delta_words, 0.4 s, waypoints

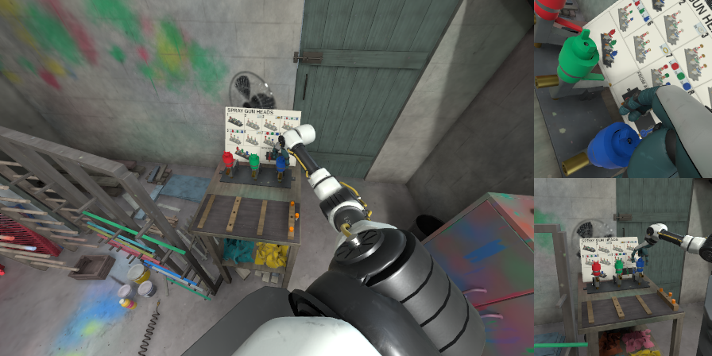R 68 573 679, 0 100 1, -53 -1 85, 80, tips 15 -1 124, 23 94 126, 7 94 126, -10 41 66, -21 39 60. Base. Head -40 45. Camera 1538, 0 71 70, 100 0 0

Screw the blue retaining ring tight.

R up 7 ccw 17 close 26t500512500i500489500m500488500l500500500 B500500499
